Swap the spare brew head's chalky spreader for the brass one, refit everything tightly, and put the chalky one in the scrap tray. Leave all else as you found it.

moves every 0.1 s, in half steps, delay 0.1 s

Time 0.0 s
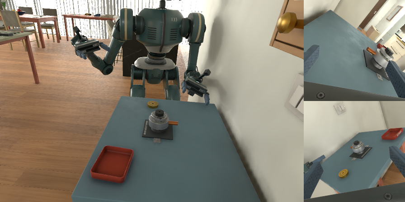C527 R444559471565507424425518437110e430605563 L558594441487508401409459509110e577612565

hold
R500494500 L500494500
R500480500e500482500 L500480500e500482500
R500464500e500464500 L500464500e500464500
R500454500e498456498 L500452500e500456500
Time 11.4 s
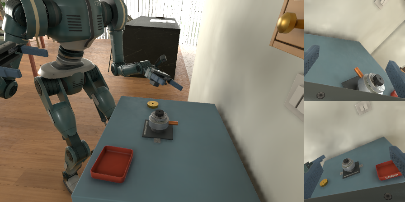C527 R428544376599507492491518402110e353590433 L530579434560508420429459443110e457597537

B513467531
B514466533
B515464534
B515464534
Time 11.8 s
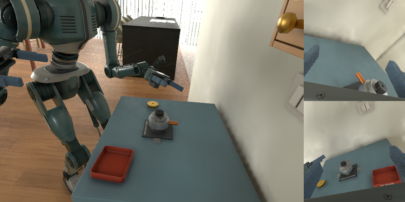C527 R435544363600507501500518402110e355590414 L531579431567508426435459436110e449597527

B515464534
B514466532
B513468530
B512472527
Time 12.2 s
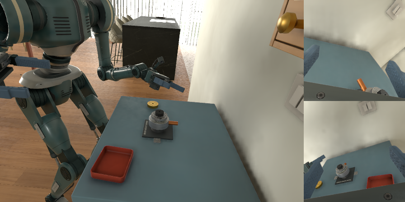C527 R444544351599507511510518402110e359590393 L533579428574508433441459430110e442597515

B510475524
B508479520
B506484515
B504490510
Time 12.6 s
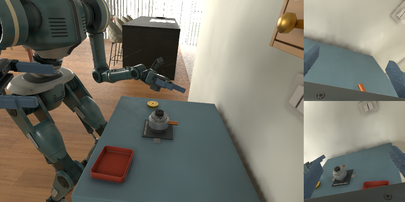C527 R451544343598507518516518403110e364590379 L535579426578508439446459426110e438597506

B502495504
hold
hold
hold
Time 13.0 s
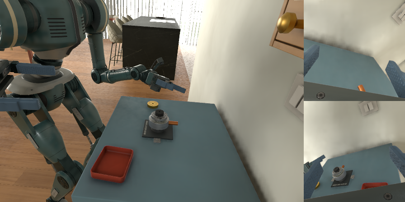C527 R453544342598507519517518403110e365590375 L535579426579508439447459426110e437597504

hold
hold
L503498495502516502460e561492561
L507498493507534505460
L509498492514548510460
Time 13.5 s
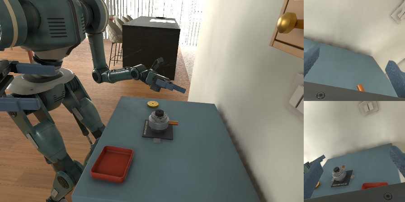C527 R452544342598507519517518403110e365590375 L535578425576508436444459428105e441596508

L504498489518554513460
L502500486526550522461
L499502484533544529500e637376546
L490502477540528534500e598410494
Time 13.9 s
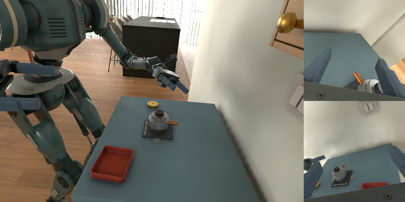C527 R453544342598507519517518403110e365590375 L536578422547524415425460447069e475578533

L479500471545514537500e575442453
L472500466549500538500
L472502468551488536500
L470502468552478534500
